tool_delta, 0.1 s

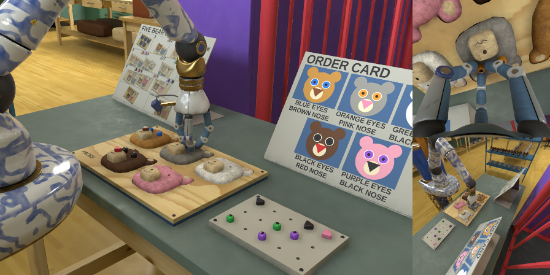R -34 438 1011, 0 100 0, 16 0 99, 15, tips 0 -16 146, 14 8 146, -13 8 146. Base. Camera 488, 0 38 92, 100 0 0

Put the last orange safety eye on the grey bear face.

R500500500500500500504t500499500i502501500m498501500 B500500500
